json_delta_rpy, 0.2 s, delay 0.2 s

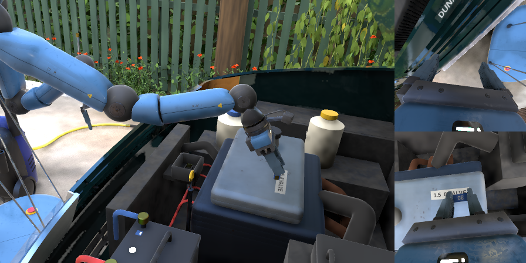R 729 -603 492, 42 -37 -83, -66 -76 0, 33. L 388 -4 420, 22 -21 -95, -96 15 -25, 94. Camera 131 -1166 978, 45 77 -45, 88 -47 7

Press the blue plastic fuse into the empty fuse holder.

{"right": {"position": {"x": -13.0, "y": 29.8, "z": 0.1}, "rotation": {"roll": 0.2, "pitch": 0.1, "yaw": -0.4}, "grip": 0.00}, "left": {"position": {"x": 0.0, "y": 0.1, "z": 0.0}}}
